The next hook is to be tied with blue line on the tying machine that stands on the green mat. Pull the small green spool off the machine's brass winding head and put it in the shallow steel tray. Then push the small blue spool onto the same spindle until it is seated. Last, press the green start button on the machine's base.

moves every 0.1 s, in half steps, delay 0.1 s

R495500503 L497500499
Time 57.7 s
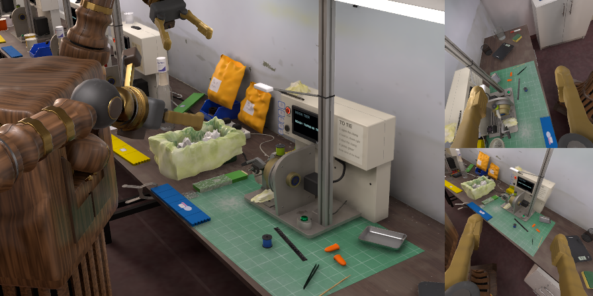C524 R469601510539541582588509454100e402583403 L472599630548551429415506447100e433533606

R497502502 L497504502
R497516502e523524503 L497518502e524526493
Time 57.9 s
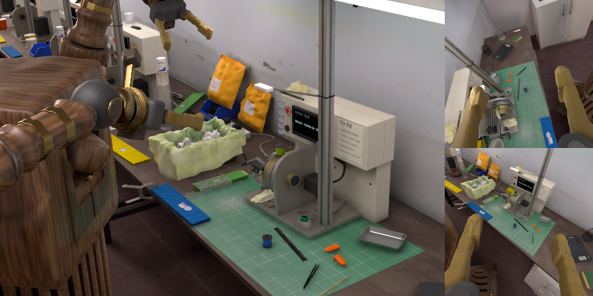C524 R469602510539541582588509454100e402583403 L472599630548551429415506447100e433533606

R497536502e523542503 L497536502e524544493
R495554503e523556503 L496554500e525558495
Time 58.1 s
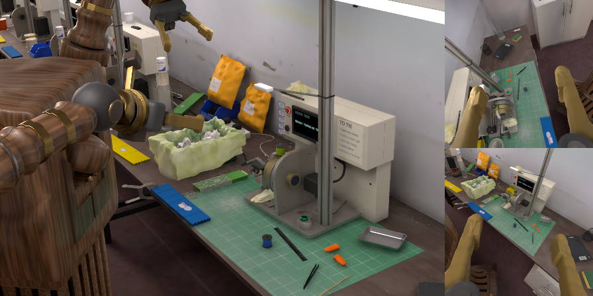C524 R469603510539541582588509454100e402583403 L472601630548551429415506447100e433534606

R495558503e523558503 L496558500e523560496
R495554503e523556503 L497556502e523560496
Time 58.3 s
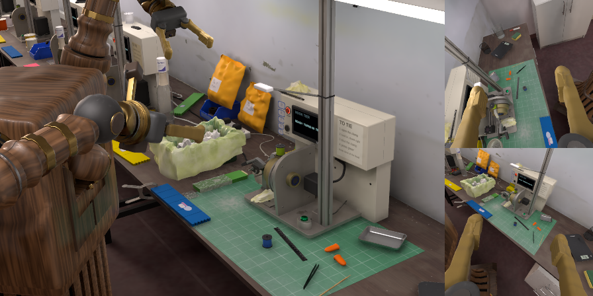C524 R469608510539541582588509454100e402588403 L472606630548551429415506447100e433538606

R495546503e521556504 L497546502e521558493
R497532502e522548506 L497532502e520554486
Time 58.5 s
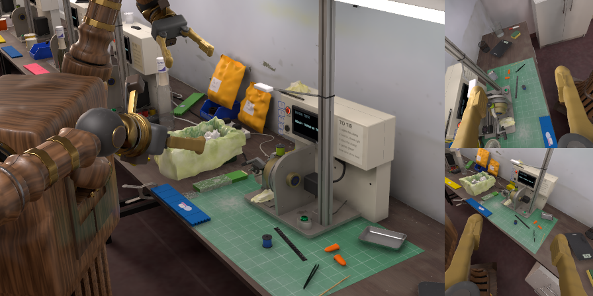C524 R469613510539541582588509454100e402592403 L472611630548551429415506447100e433542607

R497516502
hold
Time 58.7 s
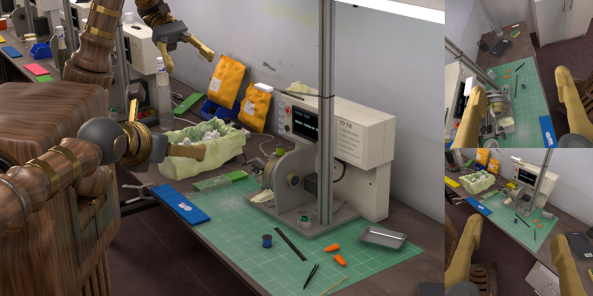C524 R469616510539541582588509454100e402596403 L472614630548551429415506447100e433547606

hold
hold
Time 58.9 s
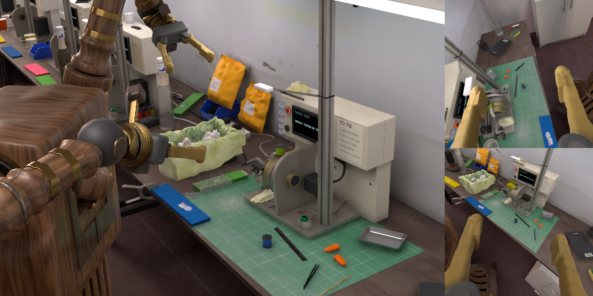C524 R469616510539541582588509454100e402598403 L472614630548551429415506447100e433548606

hold
hold
hold
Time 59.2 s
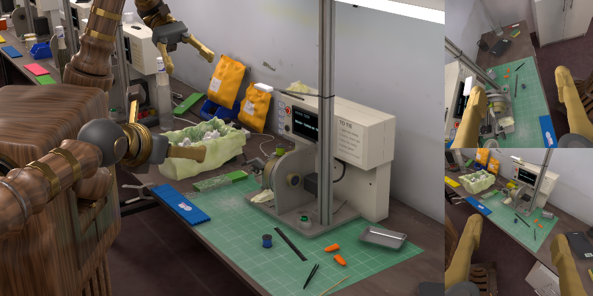C524 R469616510539541582588509454100e402598403 L472614630548551429415506447100e433548606

hold
hold
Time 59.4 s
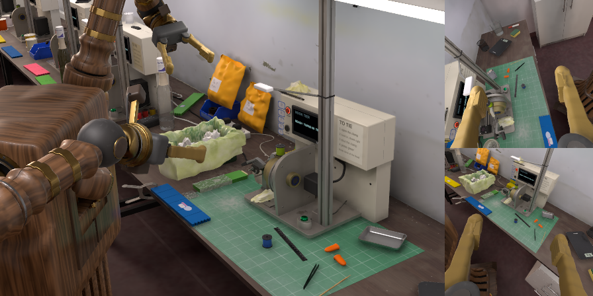C524 R469616510539541582588509454100e402598403 L472614630548551429415506447100e433548606

hold
hold
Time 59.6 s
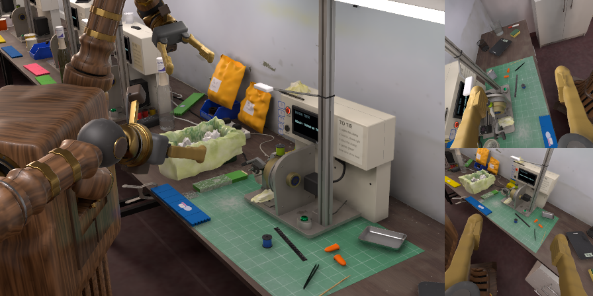C524 R469616510539541582588509454100e402598403 L472614630548551429415506447100e433548606

hold
L497502502
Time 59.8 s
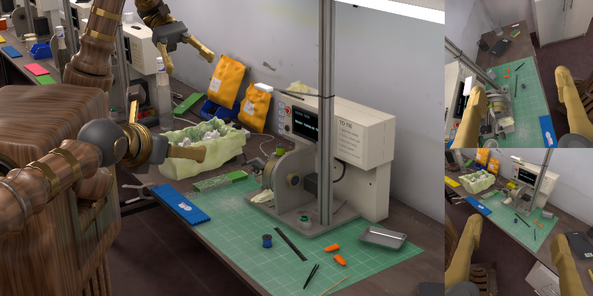C524 R469616510539541582588509454100e402598403 L472614630548551429415506447100e433548606

L502512503499498503500e524510498
L509528504500496509500e525510504
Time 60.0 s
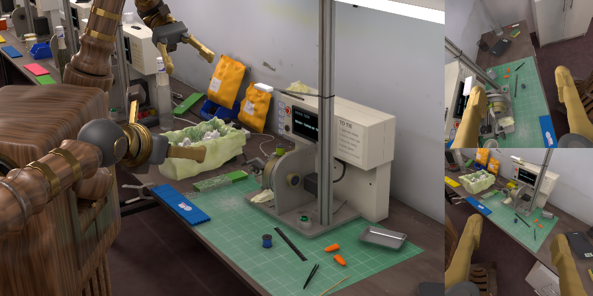C524 R469616510539541582588509454100e402598403 L472614630548551429415506447100e433548606

L518546504499492514500e528512509
L524564502500490521500e532516516
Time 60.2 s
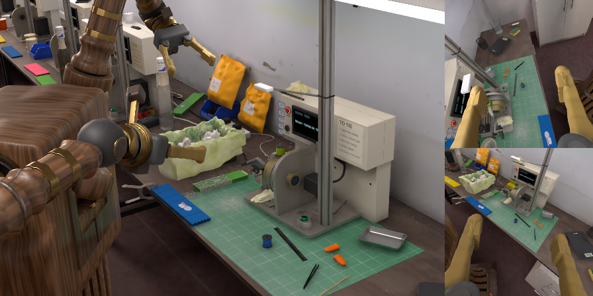C524 R469616510539541582588509454100e402598403 L473617630547552429416503446100e433549607

L531582501500486525500e535518522
L534596499501484530500e536522528
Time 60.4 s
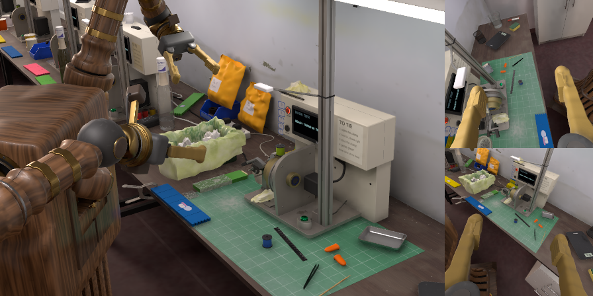C524 R469616510539541582588509454100e402598403 L476623630546555430418497443100e434549608

L538610495502480531500e538524534
L539620487504478535500e538528538
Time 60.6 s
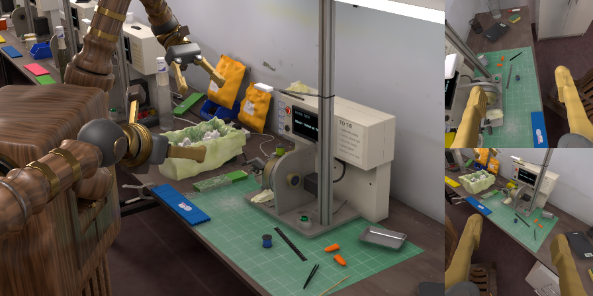C524 R469616510539541582588509454100e402598403 L479632630544559432421490440100e435550611

L541626479505476536500e539530540
L539628471505472538500e538534543
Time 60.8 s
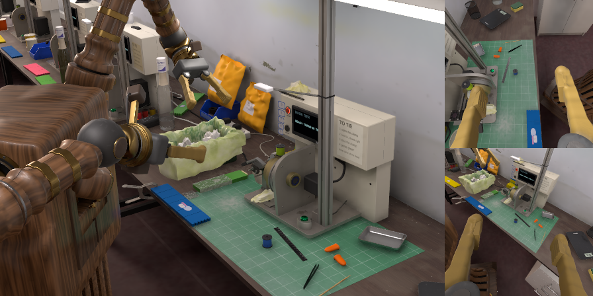C524 R469616510539541582588509454100e402598403 L483643629542564435426482435100e437552615

L538626462505470538500e537538546
L536620454507468537500e536540548
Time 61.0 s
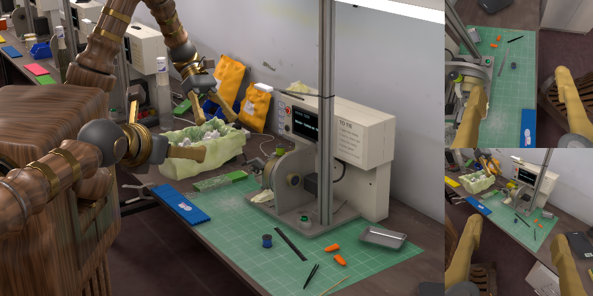C524 R469616510539541582588509454100e402598403 L487654626539569439435475429100e439554620

L535612448508466535500e536544548
L532600443511464531500e535546549
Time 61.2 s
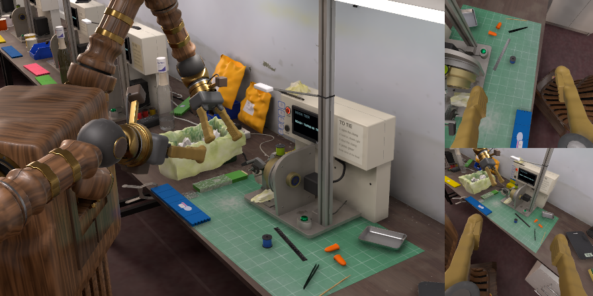C524 R469616510539541582588509454100e402598403 L490665622536575444444469423100e440557625

L531586441511462528500e534548548
L528568440511460524500e533548546
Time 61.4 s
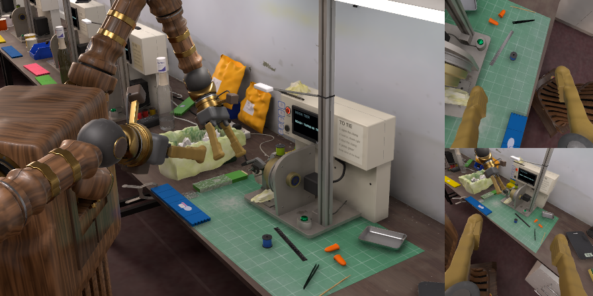C524 R469616510539541582588509454100e402598403 L493674616534579450456466417100e441560630

L527552441511458519500e533548541
L524534445511458515500e531548535
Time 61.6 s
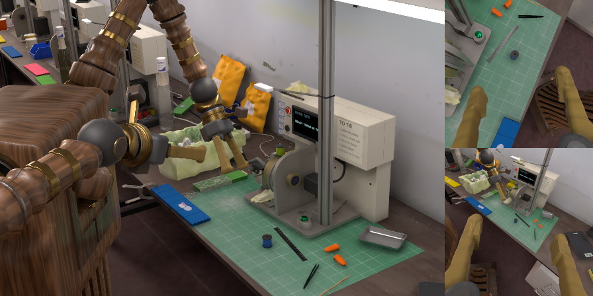C524 R469616510539541582588509454100e402598403 L496680611534584457469466411100e442564635

L523520451510458510500
L520506459508460507500e532544523
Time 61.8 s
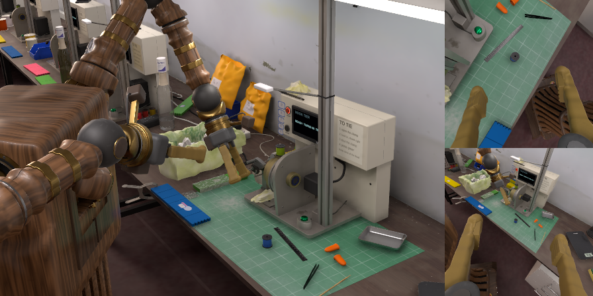C524 R469616510539541582588509454100e402598403 L499683606535586463482468407100e442567640

L518496467509460504500
L515488473508462502500
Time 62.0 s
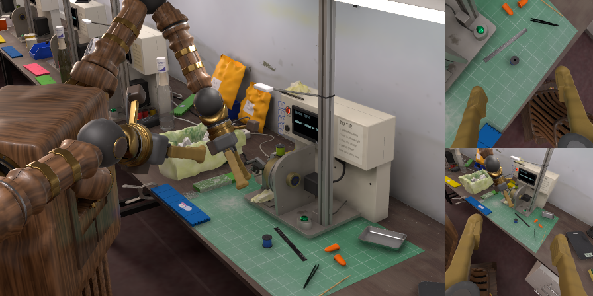C524 R469616510539541582588509454100e402598403 L501683602537588470494470405100e442572645

L513482479506464499500e530530504
L510478485503468498500e527528503
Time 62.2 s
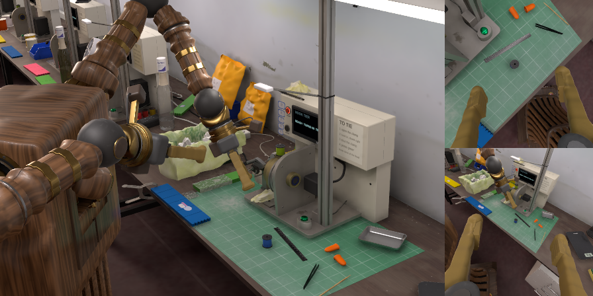C524 R469616510539541582588509454100e402597403 L503682599539589476505472404100e442575648

L509476492503472498500e526524501
L505478497503476498500e526518497
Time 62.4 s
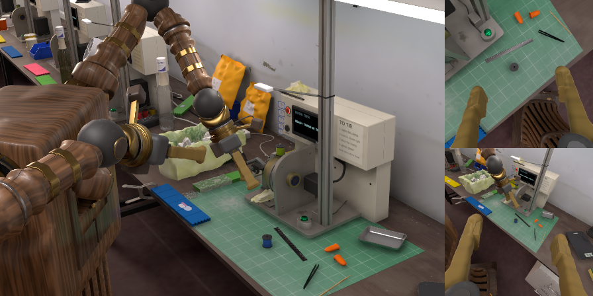C524 R469616510539541582588509454100e402598403 L504680598542589481514473405100e442577650

L502482499503480496500e527516494
L500486500501486497500e525510491
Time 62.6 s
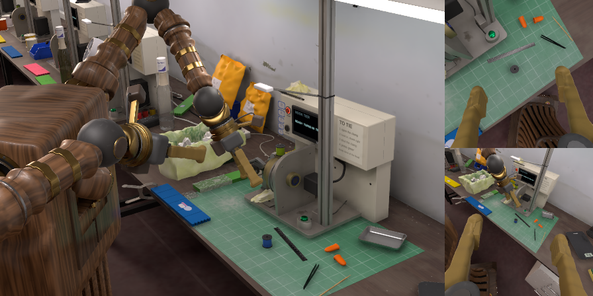C524 R469616510539541582588509454100e402598403 L505679597544589485521474406100e442579651

Le525506488
hold
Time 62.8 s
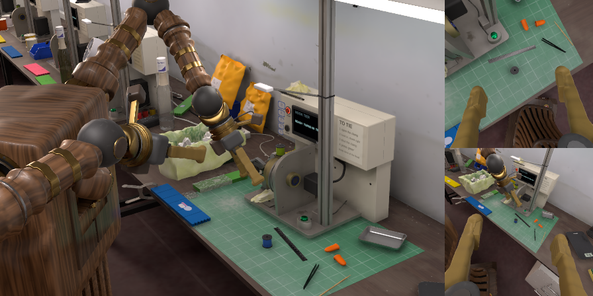C524 R469616510539541582588509454100e402598403 L505678597545588487524474406100e442580652

hold
L495498503502500499500
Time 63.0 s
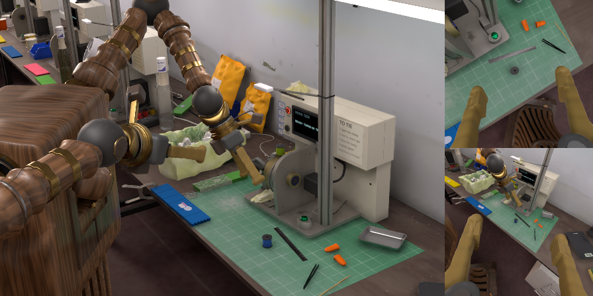C524 R469616510539541582588509454100e402598403 L505677597545588487525474407100e442581653

hold
L495498503
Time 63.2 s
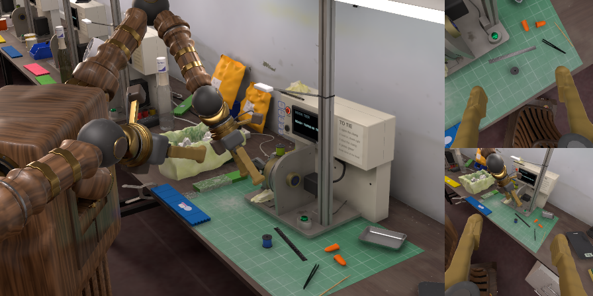C524 R469616510539541582588509454100e402598403 L505677597545588488525474407100e442581653

L498498513502498499491
L502496529507492496500
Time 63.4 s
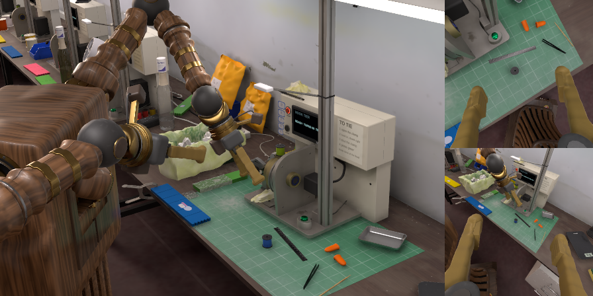C524 R469616510539541582588509454100e402598403 L505677597545588488524474406100e442581653

L506492547513484490466
L509490564519478485500
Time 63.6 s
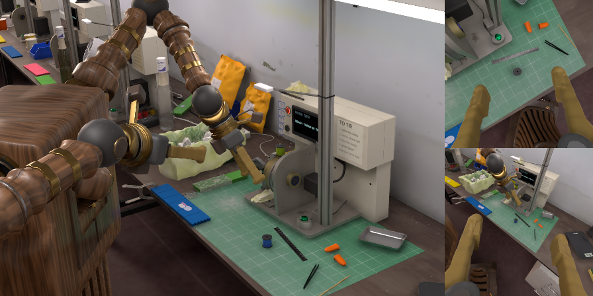C524 R469616510539541582588509454100e402598403 L506677600547588491527476407087e442581653

L509490573523474480471
L508490576526472476500
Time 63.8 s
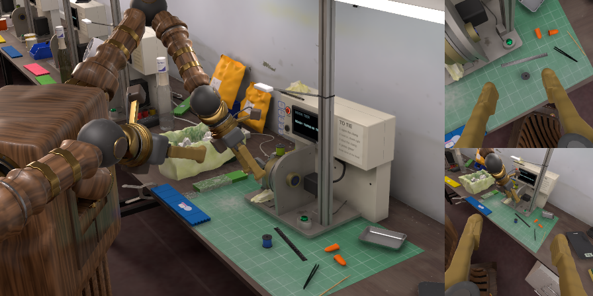C524 R469616510539541582588509454100e402598403 L507676605551586499532480407063e440582654

L508490571526472474482
L508492567527472471500
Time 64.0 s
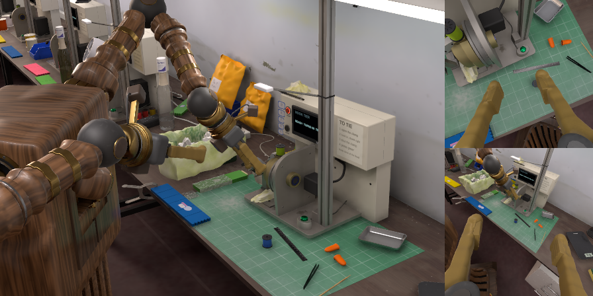C524 R469616510539541582588509454100e402598403 L508676611557582510538484409047e440583656

L508490562529476470496
L508490560531478469500
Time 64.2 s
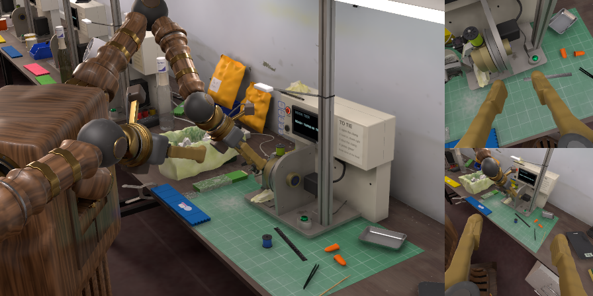C524 R469616510539541582588509454100e402598403 L509675617562576521544488411036e441585656

L507490558531480469500
L508492555531482469500
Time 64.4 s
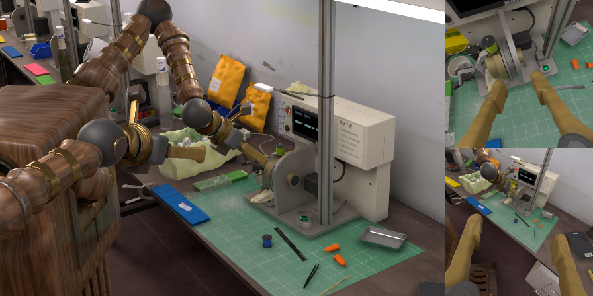C524 R469616510539541582588509454100e402598403 L510675621567567531549492413036e443587656

L509492552531484469500
L511492549531488469500
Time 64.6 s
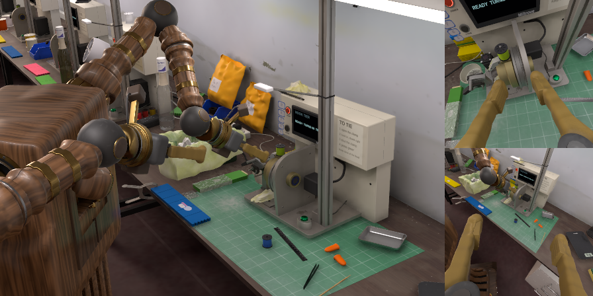C524 R469616510539541582588509454100e402598403 L511674626571558541553495415036e447589655

L511492540530492472500
L510494529524494477500
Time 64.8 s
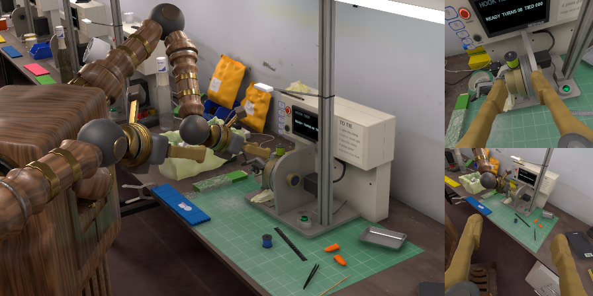C524 R469616510539541582588509454100e402598403 L513674630574547548556497417036e451591653

L506496519516496484500
hold
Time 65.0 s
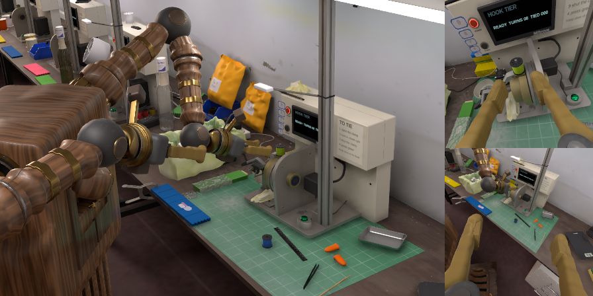C524 R469616510539541582588509454100e402598403 L514673632576539552557500418036e455593651

hold
hold
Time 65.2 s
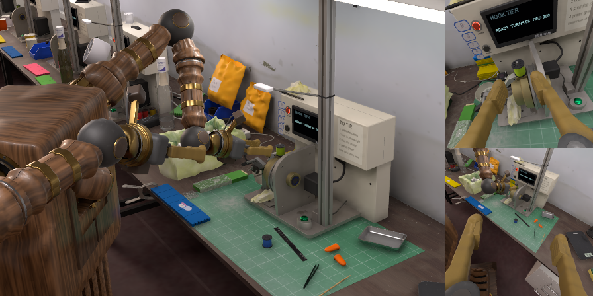C524 R469616510539541582588509454100e402598403 L514673633577536553557500418036e457594650

hold
hold
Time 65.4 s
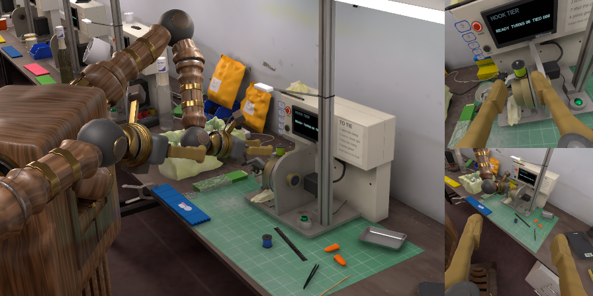C524 R469616510539541582588509454100e402598403 L514673633577536554557500418036e457594650

hold
L495496503
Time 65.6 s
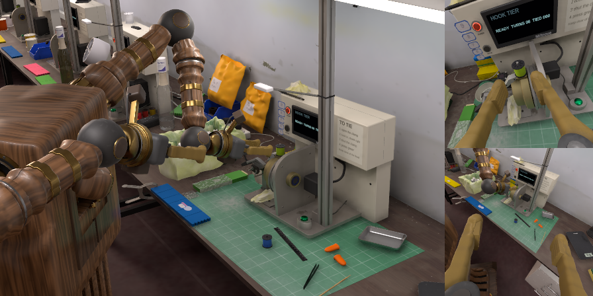C524 R469616510539541582588509454100e402598403 L514673633577536554557500418036e457594650

L493494504
hold
